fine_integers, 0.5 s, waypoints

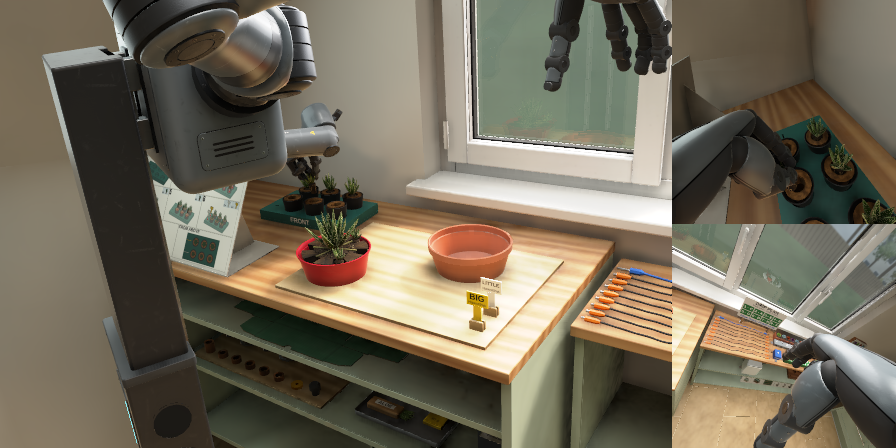R 383 -448 1361, 0 0 -100, 100 0 0, 96, tips 17 -13 122, 29 106 123, 6 107 125, -18 107 121. L 454 614 944, 29 16 -94, 53 -85 1, 1, tips 18 -34 123, 24 -49 124, 6 -55 125, -14 -43 56. Base. Camera -189 -998 1520, 37 84 -39, 89 -44 -10
38310,-44804,136135,22151,22247,29,9600,1684,-1274,12192,2906,10600,12348,560,10703,12460,-1797,10683,12107,45387,61391,94416,-29048,-8331,-5018,140,1792,-3400,12293,2367,-4922,12394,560,-5457,12478,-1355,-4269,5634,0,0,0

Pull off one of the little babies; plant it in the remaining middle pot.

38238,-44859,136140,22153,22248,34,9600,1682,-1267,12195,2905,10594,12350,560,10697,12462,-1797,10676,12109,45399,61683,94090,-28980,-8386,-5064,0,1689,-4306,11992,2363,-4690,12331,560,-4645,12071,-1339,-4227,5661,0,9,-2
